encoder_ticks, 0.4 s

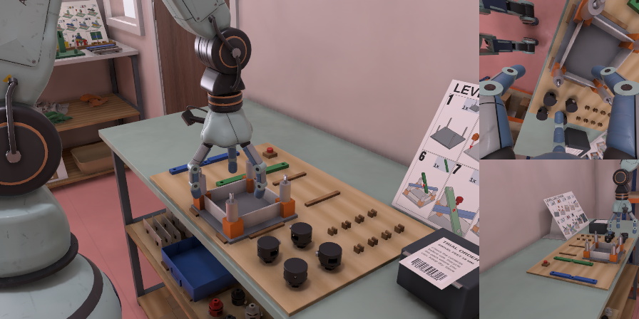R joints 15 6 134 6 30 3, 302 -84 132, 1 0 -100, 92 -39 1, 113, tips 0 -66 147, 55 32 147, -55 32 147. Torso joints 244. Base. Camera -223 -582 517, 67 60 -42, 66 -75 -3
2220,2114,3576,2112,2393,2084,113,0,-66,147,55,32,147,-55,32,147,244,0,0,2048

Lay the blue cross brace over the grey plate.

2154,2091,3528,2080,2464,2308,84,0,-55,147,39,23,147,-39,22,147,244,0,0,2048
